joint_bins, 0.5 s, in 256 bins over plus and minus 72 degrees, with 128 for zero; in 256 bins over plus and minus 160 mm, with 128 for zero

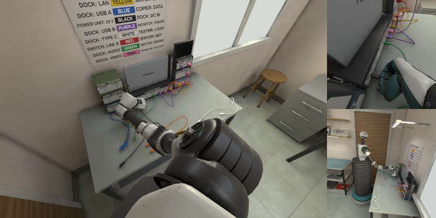R joints 27 16 59 -20 -71 130, 546 -484 824, 57 -5 -82, -44 -87 -25, 0, tips 17 38 105, 19 52 107, 7 45 63, -10 42 56, -22 42 51. Torso joints 396. Base. Head -56 48. Camera 38 -67 1496, 36 -55 -75, -83 -56 1

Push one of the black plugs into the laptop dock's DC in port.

124 128 134 128 124 128 0 126 117 135 125 140 135 128 128 132 128 127 131 128 127 130 128 128 128 128 128 128
